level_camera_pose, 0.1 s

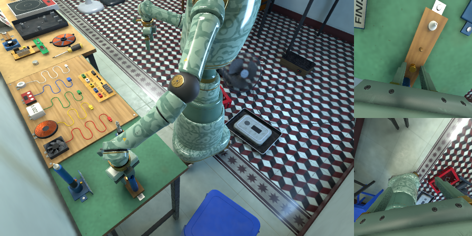R -170 752 1207, 0 100 0, 8 0 100, 110. L -193 798 344, 0 100 0, 65 0 76, 34. Base. Camera 1625, 0 78 63, 100 0 0
R457688552500600500508500600110 L452699336500600500565500576034 B500500500

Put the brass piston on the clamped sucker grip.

L452699336500600500565500576000
